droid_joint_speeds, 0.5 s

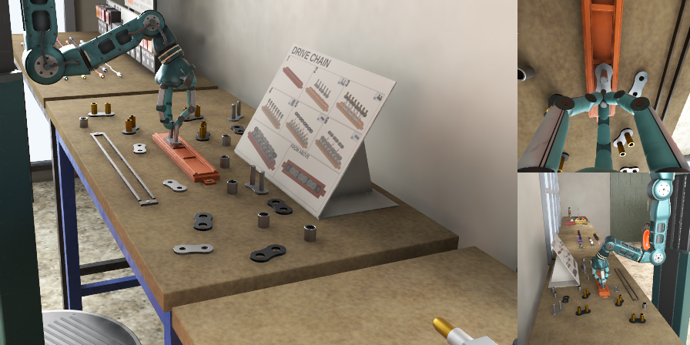R joints 32 -6 121 -21 -84 -159, 297 -194 60, -14 -1 -99, -51 85 6, 5, tips 0 -11 151, 9 5 152, -10 6 152. Torso joints 743. Base. Camera -909 -1297 551, 77 53 -35, 58 -81 4

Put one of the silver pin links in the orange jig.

[-0.03, 0.01, -0.04, -0.02, 0.01, 0.03, 0.96, 0.000, 0.000, 0.000, 0.000, 0.000, 0.000, -0.002, 0.000, 0.000, 0.000, 0.000, 0.000, 0.000]
